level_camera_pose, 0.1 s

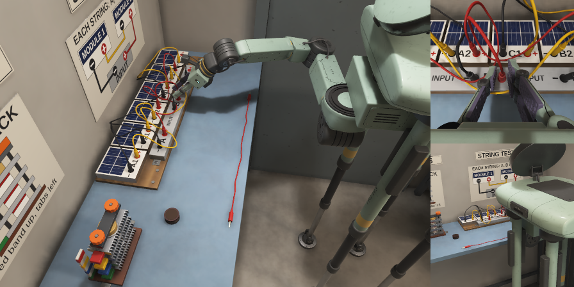R -138 736 934, -69 72 12, 17 0 98, 20. Camera 806, 0 74 68, 100 1 0
R465684483431572512517500598020

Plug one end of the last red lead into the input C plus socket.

R466682483432572512517500599026
